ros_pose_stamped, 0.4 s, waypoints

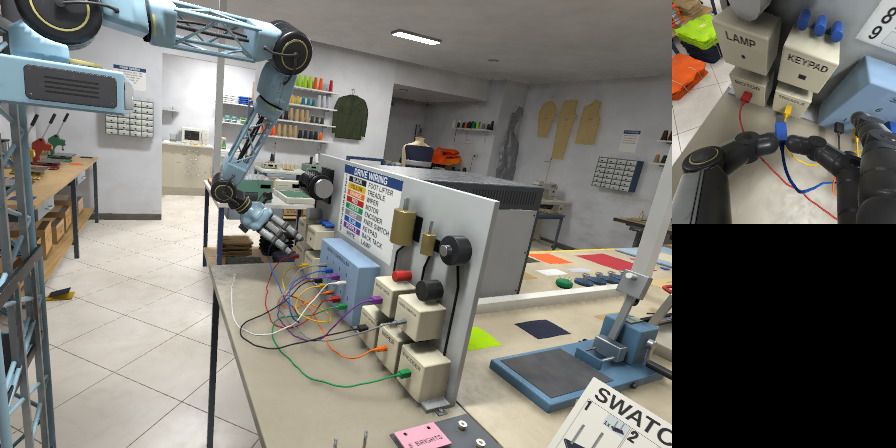R 632 279 164, 74 6 -67, 22 -97 15, 7, tips 0 -19 159, 30 95 176, 0 12 160, -30 96 175. Base. Camera 230 -982 565, 43 87 -24, 90 -41 11
pose: {position: {x: 0.6324, y: 0.2785, z: 0.1636}, orientation: {x: 0.905, y: 0.130, z: 0.404, w: 0.023}}
gripper: {position: 0.0074}
thumb: {thumb_x: 0.0000, thumb_y: -0.0185, thumb_z: 0.1590}
index: {index_x: 0.0303, index_y: 0.0953, index_z: 0.1762}
middle: {middle_x: 0.0000, middle_y: 0.0122, middle_z: 0.1603}
ring: {ring_x: -0.0303, ring_y: 0.0956, ring_z: 0.1754}
base: {forward: 0.0000, left: 0.0000, turn_left: 0.000}

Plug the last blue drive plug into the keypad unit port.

pose: {position: {x: 0.6688, y: 0.2770, z: 0.1718}, orientation: {x: 0.912, y: -0.026, z: 0.398, w: 0.093}}
gripper: {position: 0.0000}
thumb: {thumb_x: 0.0000, thumb_y: 0.0005, thumb_z: 0.1459}
index: {index_x: 0.0303, index_y: 0.0959, index_z: 0.1757}
middle: {middle_x: 0.0000, middle_y: -0.0158, middle_z: 0.1403}
ring: {ring_x: -0.0303, ring_y: 0.0952, ring_z: 0.1755}
base: {forward: 0.0001, left: 0.0000, turn_left: 0.000}
